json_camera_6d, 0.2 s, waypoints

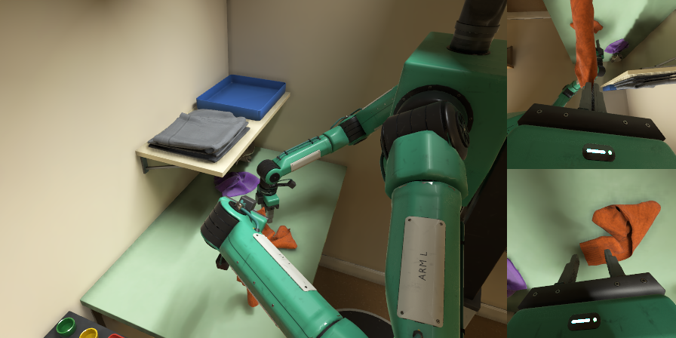R 52 182 1298, -2 82 57, 35 54 -77, 50. L -8 105 809, 21 1 98, -88 -44 19, 3. Base. Camera 953, 2 -83 -56
{"right": {"position": [0.052, 0.182, 1.298], "rotation": [0.938, -0.185, 0.295, 0.348, 0.537, -0.769], "gripper": 0.050}, "left": {"position": [-0.008, 0.105, 0.809], "rotation": [-0.432, 0.898, 0.087, -0.877, -0.440, 0.192], "gripper": 0.003}, "base": [0.000, 0.000, 0.000]}

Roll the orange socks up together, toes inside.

{"right": {"position": [0.052, 0.182, 1.298], "rotation": [0.938, -0.185, 0.295, 0.347, 0.537, -0.769], "gripper": 0.050}, "left": {"position": [-0.007, 0.105, 0.809], "rotation": [-0.433, 0.897, 0.091, -0.876, -0.442, 0.191], "gripper": 0.004}, "base": [0.000, 0.000, 0.000]}
